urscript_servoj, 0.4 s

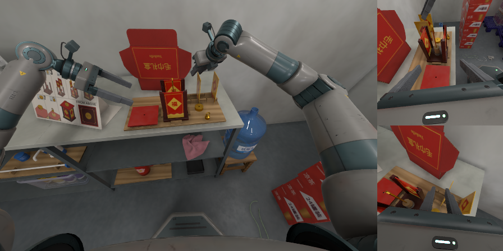R joints 85 30 -66 100 -121 78 42, 764 -64 1054, 63 30 -72, 43 -90 0, 32. L joints 59 56 -34 107 -74 79 -28, 606 238 1041, 22 -73 -64, -96 -29 0, 128. Torso joints 627. Base. Camera 135 -2 1350, 67 -2 -74, -3 -100 0
servoj([1.4787, 0.5154, -1.1573, 1.7516, -2.1088, 1.3672, 0.7280]) # right
rq_move(191) # right
servoj([1.0329, 0.9776, -0.5941, 1.8653, -1.2934, 1.3726, -0.4902]) # left
rq_move(0) # left
set_torso([0.627])
set_base([0.000, 0.000, 0.0000])

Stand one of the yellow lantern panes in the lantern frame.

servoj([1.4885, 0.4420, -1.2025, 1.6842, -2.2861, 1.5105, 1.0053]) # right
set_base([0.000, 0.000, -0.0001])
